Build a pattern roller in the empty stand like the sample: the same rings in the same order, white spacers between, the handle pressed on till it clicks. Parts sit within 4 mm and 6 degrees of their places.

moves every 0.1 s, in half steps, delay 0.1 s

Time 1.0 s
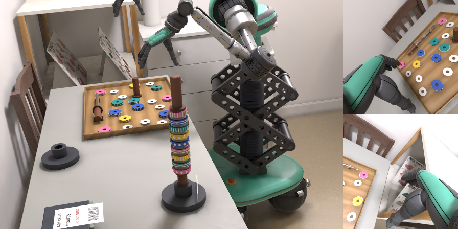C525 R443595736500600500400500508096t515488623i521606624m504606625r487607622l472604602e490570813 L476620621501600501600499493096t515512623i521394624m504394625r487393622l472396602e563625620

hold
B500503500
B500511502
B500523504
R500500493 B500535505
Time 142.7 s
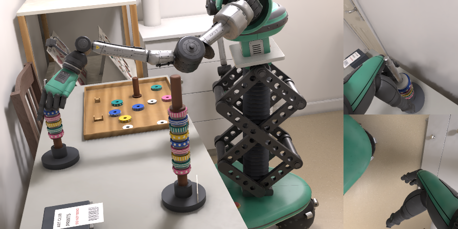C525 R567737780569570481442568545096t515488623i521606624m504606625r487607622l472604602e545609812 L393632562466593513536500593066t515508624i515398625m506456575r490460566l479461559e502604591

L575496484t500488500i500510500
L583502496t500490500
L575516527i500507499
L561530558t500496500i499500500e562516470
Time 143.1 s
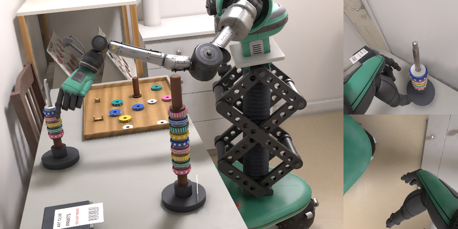C525 R567737780569570481442568545096t515488623i521606624m504606625r487607622l472604602e545609812 L407633561466593513536501593044t515492625i515410626m506456575r490460566l479461560e514608582

L549542583t500493499i500504500m500500498r500499499l500500499
L545548595t500499500i500502500m500501500r500500501l500499500
L542552598501502498500l500500501
L542550598i500504500m500500501r500500501l500500501
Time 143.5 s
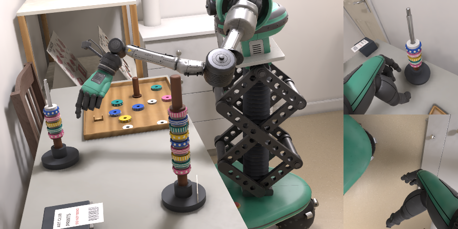C525 R567737780569570481442568545096t515488623i521606624m504606625r487607622l472604602e545609812 L417641577466593513536501593036t515487624i515414626m506457574r490460566l479461559e525612578

L542550598t500497500i500502500l500501500
L542550598t500492499i500506500m500500497r500500497l500500497e515528513
L540550597t500500499i500501500m500500499r500500499l500500499e510528516
L540548595t500503500i500501500m500500501
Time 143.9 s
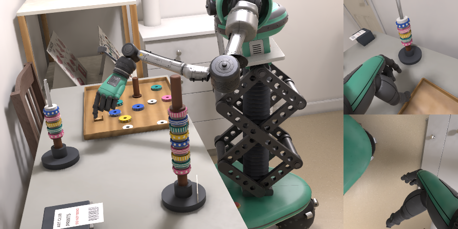C525 R567737780569570481442568545096t515488623i521606624m504606625r487607622l472604602e545609812 L426651597466593513536501593031t515484624i515419626m506457573r490460565l479461559e529618580

L540550595m500500502r500500502l500500501
L540548595r500500501
L540550595
L539546588e500532534
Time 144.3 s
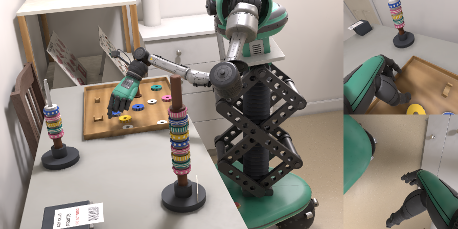C525 R567737780569570481442568545096t515488623i521606624m504606625r487607622l472604602e545609812 L435661616466593513536500593035t515488624i515419626m506457575r490460566l478461559e531626585

L531538571
L521524551
L512514527
hold
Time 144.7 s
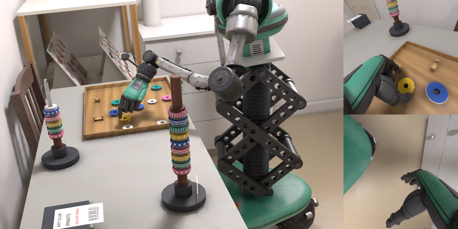C525 R567737780569570481442568545096t515488623i521606624m504606625r487607622l472604602e545609812 L440667629466593513537500593036t515488624i515419626m506457575r490460566l478461559e531631591

hold
hold
L496516499t500496500i500503500
L494532500501502498500t500495500i500505500
L496532501t500495500
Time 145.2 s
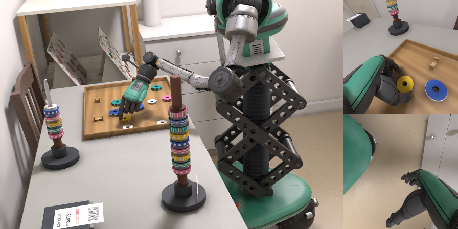C525 R567737780569570481442568545096t515488623i521606624m504606625r487607622l472604602e545609812 L440670630467593513537500593033t515487624i515420626m506457575r490460566l478461559e531632592

L500520500t500496500i500505500
Lt500496500i500505500
Lt500496500i500506500
Lt499500500i500502500
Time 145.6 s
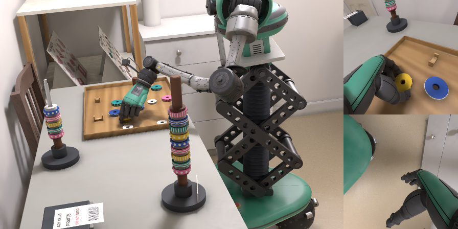C525 R567737780568570481442568545096t515488623i521606624m504606625r487607622l472604602e545609812 L440673630467593514537500593027t516483624i515425626m506457575r490460566l478461559e531633593

L499500497t499496499i500505499m500500499r500500499
L499482496t500493499i501507499m500500497r500500497l501500497
L495458490
L485430474t501492499i501508499m500500497r500500497e485478480
L474416456m500500497r500500497l501500498e481468475
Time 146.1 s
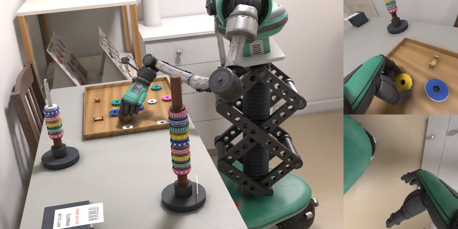C525 R567737780569570481442568545096t515488623i521606624m504606625r487607622l472604602e545609812 L440670629467594514537500593026t515482624i516426626m506457572r490460564l479461557e531632592

L467412441m500500497r500500497l500500498e480464470
L463416433m500500497r500500497l500500498e481464473
L462420429t501493499i500506499m500500497r500499498l500499498e483466475
L462420431t501495499i500504499e482464479
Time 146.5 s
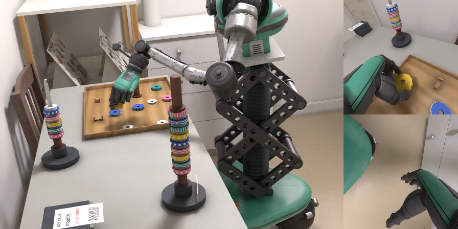C525 R567737780569570481442568545096t515488623i521606624m504606625r487607622l472604602e545609812 L433653618468594514537500593025t515482624i516427626m506457569r490460560l479461555e527625587

L462420431500498500500m500499499r499498500l500499500e479464481
L462418431i500505499
L462420429t500496500m500500501l500500501
L462420429t500495500i500506499
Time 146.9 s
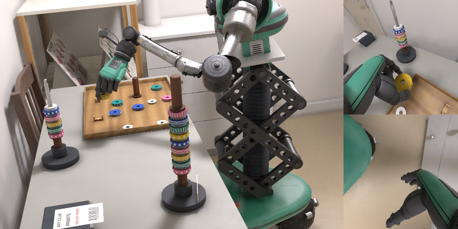C525 R567737780569570481442568545096t515488623i521606624m504606625r487607622l472604602e545609812 L425637604468594514537499593026t516482624i515426625m506456567r490459560l479460554e523618583

L462420429499500502500t500494499i501507499
L462418431t500493499m500500499r500500499l500500499
L463420431t500492499i501508499m500499498
L462420431r500499498l500499498
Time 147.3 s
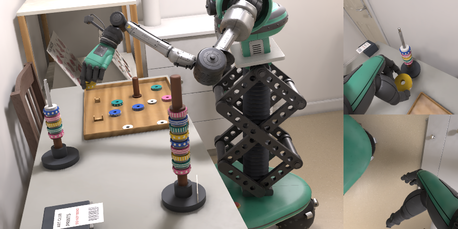C525 R567737780569570481442568545096t515488623i521606624m504606625r487607622l472604602e545609812 L417621590467594514537499593026t515482624i515426625m506456567r490459560l478460554e517611582

L460424428m500499498
L458430423
L456446416
L454462416
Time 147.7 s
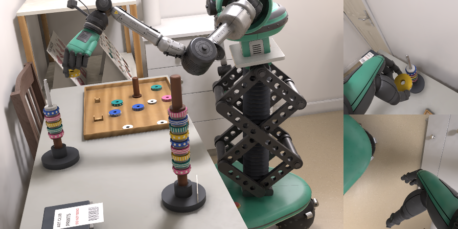C525 R567737780569570481442568545096t515488623i521606624m504606625r487607622l472604602e545609812 L409605575468594514537499593026t515482624i515427625m506455565r490458558l478459552e508602583

L460482428
L471494446
L484502472
L493502489
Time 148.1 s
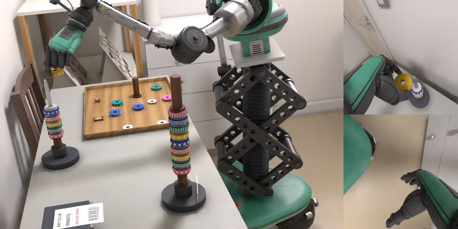C525 R567737780569570481442568545096t515488623i521606624m504606625r487607622l472604602e545609812 L401600560468594514537499593026t515482624i515427625m506455565r490458558l478459552e502594586

hold
hold
L502500501
hold
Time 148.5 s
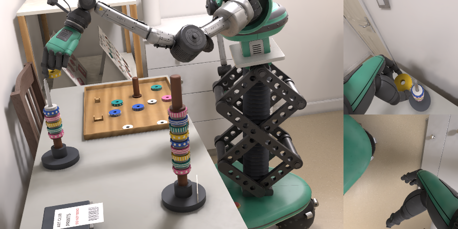C525 R567737780569570481442568545096t515488623i521606624m504606625r487607622l472604602e545609812 L400600559467593513537500593026t515482624i515427625m506455565r490458558l478459552e501594586

hold
L481498506
L463496515
L458502520
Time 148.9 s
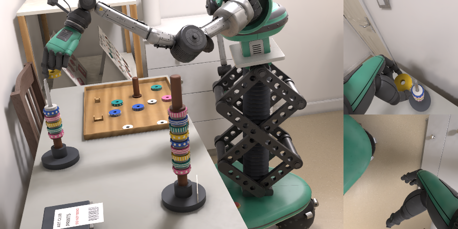C525 R567737780569570481442568545096t515488623i521606624m504606625r487607622l472604602e545609812 L399600559467593513537500593026t515482624i515427625m506455565r490458558l478459552e501593587

L468508515
L483516507500500500500
L495522503
L501530498
